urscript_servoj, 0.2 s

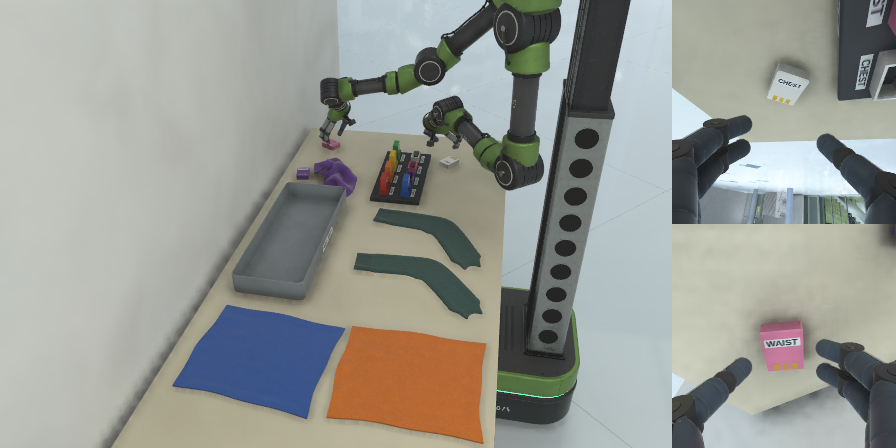R joints -5 40 41 -42 -93 -46, 704 -261 50, 27 -15 -95, 50 87 0, 56, tips 0 -37 146, 12 36 146, -12 36 146. L joints -51 -12 115 6 -52 -136, 283 -167 107, -24 -56 -79, 93 -36 -3, 57, tips 0 38 145, 12 -36 146, -12 -37 146. Torso joints 679. Base. Camera 151 1810 1080, 22 -80 -55, -97 -23 -4
servoj([-0.0923, 0.6920, 0.7181, -0.7244, -1.6285, -0.8022]) # right
rq_move(143) # right
set_thumb([0.000, -0.037, 0.146]) # right
set_index([0.012, 0.036, 0.146]) # right
set_middle([-0.012, 0.036, 0.146]) # right
servoj([-0.8983, -0.2030, 2.0026, 0.1078, -0.9108, -2.3783]) # left
rq_move(141) # left
set_thumb([0.000, 0.038, 0.145]) # left
set_index([0.012, -0.036, 0.146]) # left
set_middle([-0.012, -0.037, 0.146]) # left
set_torso([0.679])
set_base([0.000, 0.000, 0.0000])

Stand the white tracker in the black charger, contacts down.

servoj([-0.9688, -0.1453, 1.9645, 0.0237, -0.9800, -2.4883]) # left
rq_move(139) # left
set_base([0.000, 0.000, -0.0002])
